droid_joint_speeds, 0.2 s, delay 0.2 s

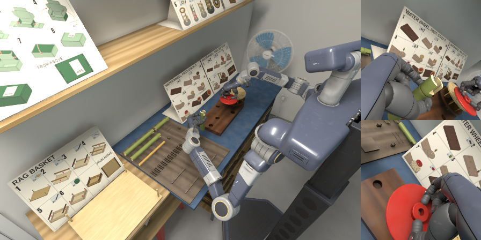R joints 40 72 -70 92 69 -73 5, 549 -113 198, 0 0 -100, 76 64 0, 17, tips 17 22 107, 18 63 108, 7 44 65, -10 42 58, -22 41 52. L joints 83 39 -82 102 102 -44 23, 502 151 227, 10 -98 -17, -99 -10 0, 12, tips 15 -29 124, 15 -66 125, 7 -45 63, -10 -43 56, -22 -42 51. Torso joints 628. Base. Camera -116 760 990, 59 -44 -67, -61 -79 -2

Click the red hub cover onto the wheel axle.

[0.03, -0.01, 0.01, -0.01, 0.02, 0.01, -0.04, 0.98, -0.007, 0.000, -0.004, 0.000, 0.000, 0.000, 0.000, 0.000, 0.000, 0.000, 0.000, 0.000, 0.000, 0.000, 0.000, -0.03, 0.01, -0.01, 0.02, -0.04, 0.04, 0.04, 1.00, 0.000, 0.000, 0.000, 0.000, 0.000, 0.000, 0.000, 0.000, 0.000, 0.000, 0.000, 0.000, 0.000, 0.000, 0.000, 0.000, 0.006, -0.054, 0.03]
